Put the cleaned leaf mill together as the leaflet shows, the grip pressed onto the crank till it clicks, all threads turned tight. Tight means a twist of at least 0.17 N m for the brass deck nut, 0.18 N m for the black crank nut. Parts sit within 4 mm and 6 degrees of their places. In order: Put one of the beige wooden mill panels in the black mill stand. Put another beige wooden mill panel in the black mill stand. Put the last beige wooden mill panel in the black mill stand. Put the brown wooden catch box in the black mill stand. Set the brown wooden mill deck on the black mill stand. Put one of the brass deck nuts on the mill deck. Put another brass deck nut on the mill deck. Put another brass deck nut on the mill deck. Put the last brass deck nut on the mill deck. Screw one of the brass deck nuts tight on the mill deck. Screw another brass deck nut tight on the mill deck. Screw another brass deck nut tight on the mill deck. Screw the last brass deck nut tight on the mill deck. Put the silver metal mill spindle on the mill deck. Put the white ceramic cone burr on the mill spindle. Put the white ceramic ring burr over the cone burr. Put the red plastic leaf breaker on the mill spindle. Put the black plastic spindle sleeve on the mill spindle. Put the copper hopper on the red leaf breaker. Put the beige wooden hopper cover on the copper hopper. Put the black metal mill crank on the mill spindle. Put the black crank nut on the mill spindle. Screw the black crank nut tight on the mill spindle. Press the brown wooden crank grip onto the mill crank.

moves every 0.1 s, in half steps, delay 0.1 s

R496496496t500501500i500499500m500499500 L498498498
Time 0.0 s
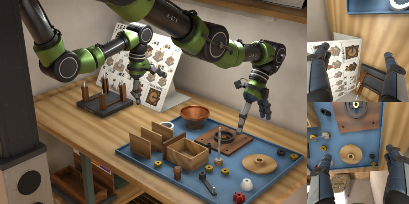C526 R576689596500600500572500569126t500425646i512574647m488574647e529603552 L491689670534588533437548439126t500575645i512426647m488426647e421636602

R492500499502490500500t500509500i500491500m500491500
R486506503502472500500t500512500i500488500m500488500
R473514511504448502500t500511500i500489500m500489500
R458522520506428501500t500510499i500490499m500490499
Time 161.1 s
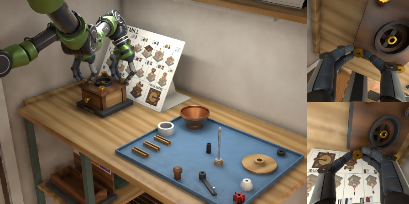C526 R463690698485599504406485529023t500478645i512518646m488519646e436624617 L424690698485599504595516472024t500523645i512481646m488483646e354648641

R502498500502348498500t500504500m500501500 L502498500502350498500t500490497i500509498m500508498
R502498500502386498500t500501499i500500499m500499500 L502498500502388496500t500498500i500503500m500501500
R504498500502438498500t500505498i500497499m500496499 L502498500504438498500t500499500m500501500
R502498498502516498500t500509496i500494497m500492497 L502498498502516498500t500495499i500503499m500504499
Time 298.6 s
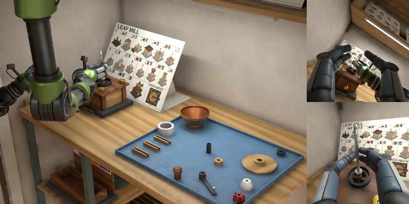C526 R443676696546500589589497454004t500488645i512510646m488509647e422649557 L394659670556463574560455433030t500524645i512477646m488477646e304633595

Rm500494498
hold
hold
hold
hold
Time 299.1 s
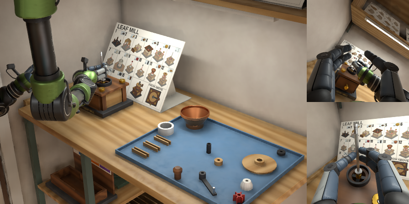C526 R443677696546500589589497454004t500488645i512510646m488509647e422649557 L394659670556463574560455433030t500524645i512477646m488477646e304633595

R500500498
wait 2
R500502498
R500506498
R500510498
R500514498
R500512498
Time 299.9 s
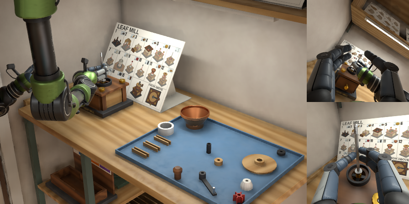C526 R443678696546500589589497454004t500488645i512510646m488509647e422649558 L394659670556463574560455433030t500524645i512477646m488477646e304633595

hold
hold
hold
hold
Rt500504498i500498499m500497499
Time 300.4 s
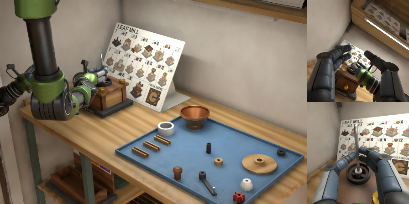C526 R443680696546500589589497454004t500488645i512510646m488509647e422649558 L394659670556463574560455433030t500524645i512477646m488477646e304633595

Rt500499500i500499500m500499500
Rt500498500i500501500m500502500
Rt500497500i500503500m500503500
Rt500497500i500504500m500504500
Rt500493500i500508500m500510500
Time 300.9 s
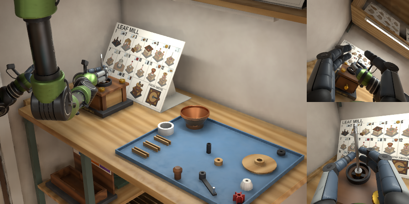C526 R443680696546500589589497454009t500485645i512512646m488511647e422649558 L394659670556463574560455433030t500524645i512477646m488477646e304633595

Rt500493500i500509500m500510499
hold
hold
hold
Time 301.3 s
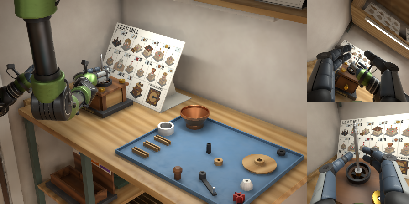C526 R443680696546500589589497454025t500478646i512520646m488520646e422649558 L394659670556463574560455433030t500524645i512477646m488477646e304633595

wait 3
R500500498
R493498487
R483494465
R470488439t500494500i500506500m500506500
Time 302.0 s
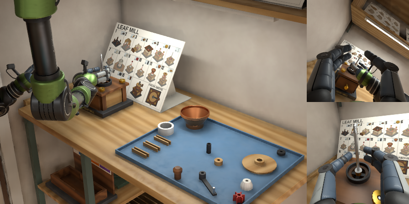C526 R442680695546500589589497454026t500478646i512521646m488521646e422649556 L394659670556464574560455433030t500524645i512477646m488477646e304633595

R462484415500502498500
R474480394499506490500
R504478375498512474500
R544478371496520454500t500499500
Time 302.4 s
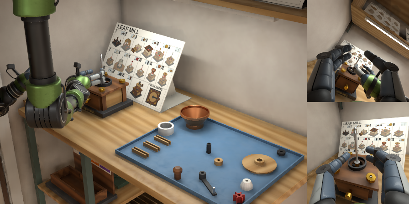C526 R438677680548499588588492452038t500472646i512527647m488527646e421648541 L394659670556463574560455433030t500524645i512477646m488477646e304633595

R585478383492528434500
R614478407488534421500
R630480429486534411500
R634480447481532405500
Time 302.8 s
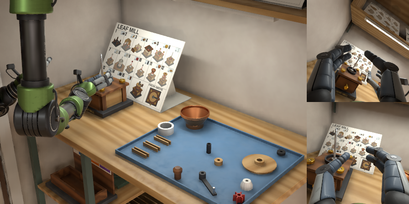C526 R456673662558480579566454440038t500472646i512527647m488527646e417646530 L394659669556463574560456433030t500524645i512477646m488477646e304633595

R633482459477530404500
R630486468473528402500
R628490476467524403500
R627496480461520403500
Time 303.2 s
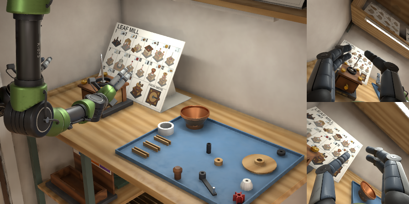C526 R473671658554463575530425442038t500472646i512527647m488527646e412646534 L394659669556463574560455433030t500524645i512477646m488477646e304633595

R625506482455516406500
R623514482449514408500
R623526480444510413500
R622534474438508419500
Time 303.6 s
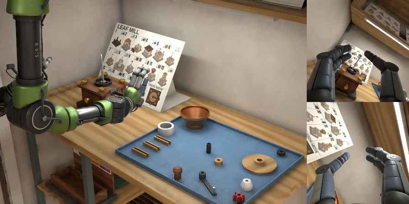C526 R492672655539459582483409463038t500472646i512527647m488527646e412648543 L394659669556464574560455433030t500524645i512477646m488477646e304633595

R626542468433504424500
R627552460427502429500
R628560450421500433500
R629568436418496439500
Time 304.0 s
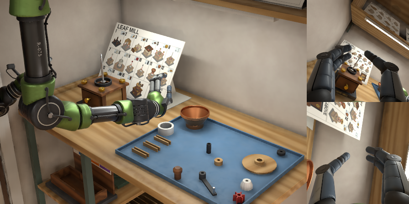C526 R513681649526482595442419500038t500472646i512527647m488527646e418649552 L394659669556464574560455433030t500524645i512477646m488477646e304633595

R627572422415494446500
R624572408413492454500
R619572396414492460500
R614568387414490466500
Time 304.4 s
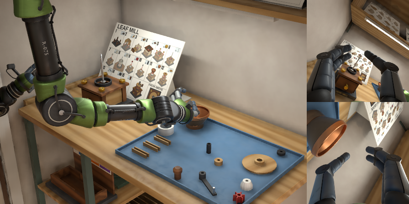C526 R530691638521515597424440526038t500472646i512527647m488527646e428649556 L394659670556464574560456433030t500524645i512477646m488477646e304633595

R607564377415490472500
R598556370416490478500
R591550363416488484500
R583542356416488488500
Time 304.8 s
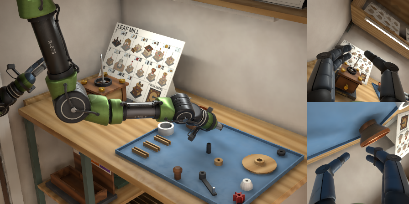C526 R546702618520553582415467542038t500472646i512527647m488527646e438647558 L394659669556464574560456433030t500524645i512477646m488477646e304633595

R576534348417486494500
R566524343417486498500
R559514340418486502500
R551502338416484508500
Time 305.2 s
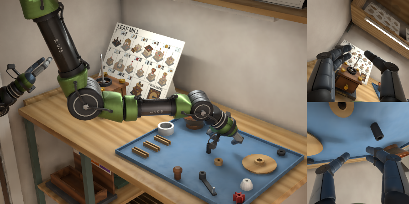C526 R558708593517583553411489545038t500472646i512527647m488527646e448645558 L394659669556464574560456433030t500524645i512477646m488477646e304633595

R545490337417484512500
R537478338415482518500
R527468343416480522500
R519462358416478528500
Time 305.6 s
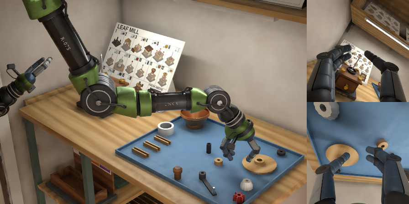C526 R564706567507599513407501538038t500472646i512527647m488527646e459641558 L394659669556464574560456433030t500524645i512477646m488477646e304633595

R511462380423476531500
R504480413437480530500
R499510450458486522500
R496528478477492512500
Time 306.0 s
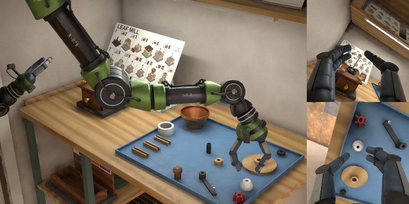C526 R565703550492597477404498528038t500472646i512527647m488527646e468637559 L395659669556464574560456433030t500524645i512477646m488477646e304633595

hold
R498512500
hold
R498500500
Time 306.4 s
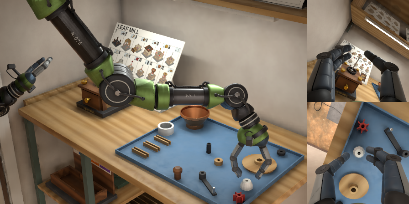C526 R565706549490596473403497526038t500472646i512527647m488527646e469636559 L394659669556464574560456433030t500524645i512477646m488477646e304633595

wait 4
R496496502
hold
hold
R496498500
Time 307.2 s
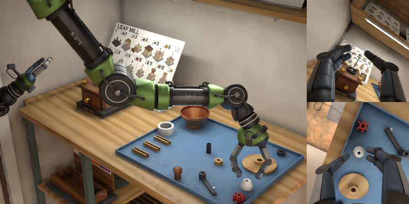C526 R565706549490596473403497526038t500472646i512527647m488527646e469636559 L394659669556464574560456433030t500524645i512477646m488477646e304633595

hold
hold
R498502500498498500500
R498508500
R498510502
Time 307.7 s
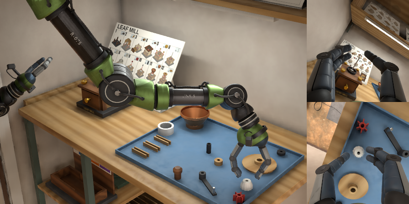C526 R565707549490596472403497525038t500472646i512527647m488527646e469636559 L394659669556464574560456433030t500524645i512477646m488477646e304633595

R498514500
R496524500
R496536500
R496538500
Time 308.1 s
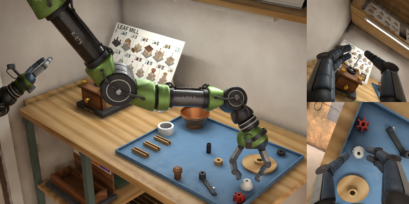C526 R565711549490596472403497525038t500472646i512527647m488527646e470635560 L394659669556464574560456433030t500524645i512477646m488477646e304633595

R498532500t500504500i500496500m500496500
Rt500505500i500495500m500495500
R498508500t500505500i500495500
Rt500505500i500495500m500499500
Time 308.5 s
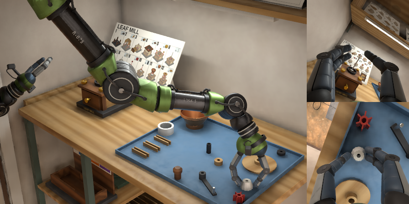C526 R565715549490595472403497525030t500476646i512523647m488524646e472634560 L395659669556464574560456433030t500524645i512477646m488477646e304633595

Rt500505500i500495500m500501500
Rt500500499i500495500
Rt500503499i500499500m500498500
Rt500506498i500496499m500495499
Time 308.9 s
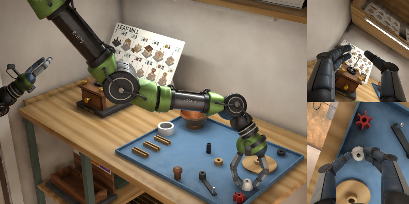C526 R565715549490596472403497525028t500477645i512521647m488524646e472634560 L394659669556464574560456433030t500524645i512477646m488477646e304633595

Rt500509498i500495498m500493499
Rt500507498m500495499
Rt500507498m500495499
Rt500508498i500494498m500494499
hold
Rt500509497i500493498m500493498
hold
R498496498
R496478500
R491458509500498500500
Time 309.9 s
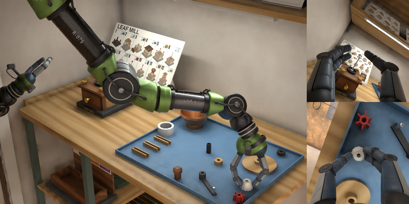C526 R565715549490596472403497525025t500479645i512520647m488522646e471635560 L394659669556464574560456433030t500524645i512477646m488477646e304633595

R474444539500490500500
R451442573500482500500t500505499i500495498m500495499
R426444607500476500500t500503500m500497500
R408446627500470500500t500503500i500498500m500497500
